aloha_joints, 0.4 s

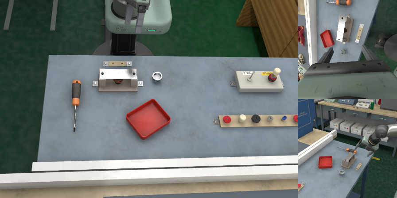R joints -36 -20 -25 123 -28 49 -81, 429 -12 188, 51 -12 -85, -84 -29 -46, 93. Torso joints 352. Base. Camera 1269 -106 1067, -51 13 -85, 7 99 10
[-0.633, -0.354, -0.432, 2.144, -0.484, 0.862, -1.411, 0.84, 0.352, 0.000, 0.000, 0.000]

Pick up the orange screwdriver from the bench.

[-0.467, -0.338, -0.481, 2.168, -0.226, 0.692, -0.869, 0.73, 0.352, 0.000, 0.000, 0.000]
